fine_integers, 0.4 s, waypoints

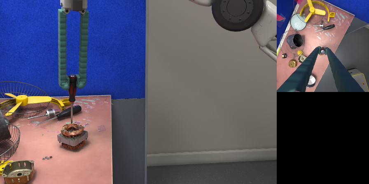R 1119 344 987, 11 3 -99, -42 -91 -7, 25. Camera 246 1014 1363, 60 -71 -36, -77 -64 0
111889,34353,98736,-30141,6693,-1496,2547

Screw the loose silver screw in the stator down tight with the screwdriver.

111892,34364,98607,-26064,16038,-1195,141
